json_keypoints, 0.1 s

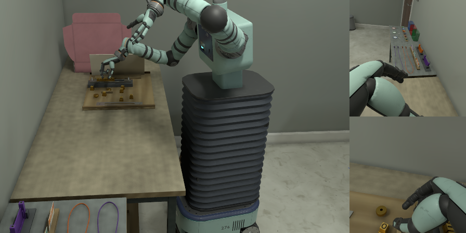R 541 -252 102, 25 50 -83, 89 -45 0, 9, tips 13 24 104, 13 55 105, 5 36 62. L 485 234 457, 76 -17 -63, -2 -97 24, 81, tips 13 10 103, 18 -89 104, 3 -89 105. Base. Camera 718 1663 860, -24 -85 -46, -96 26 2
{"right": {"points": [511.3, -311.3, 201.9, 527.9, -244.9, 102.3, 554.2, -258.2, 102.1], "thumb": [12.8, 23.7, 104.4], "index": [13.0, 55.4, 105.3], "middle": [5.2, 36.2, 62.0]}, "left": {"points": [393.4, 254.4, 532.7, 483.7, 185.2, 469.6, 485.6, 282.9, 445.4], "thumb": [12.7, 10.3, 103.3], "index": [17.8, -89.0, 104.3], "middle": [3.4, -89.5, 105.3]}, "base": [0.0, 0.0, 0.000]}

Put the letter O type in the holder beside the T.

{"right": {"points": [512.1, -311.7, 193.4, 528.5, -244.9, 93.9, 554.8, -257.9, 93.9], "thumb": [12.9, 23.8, 104.4], "index": [12.9, 54.9, 105.3], "middle": [5.2, 36.1, 61.8]}, "left": {"points": [393.1, 254.6, 533.1, 483.5, 185.4, 470.0, 485.4, 283.1, 445.8]}}
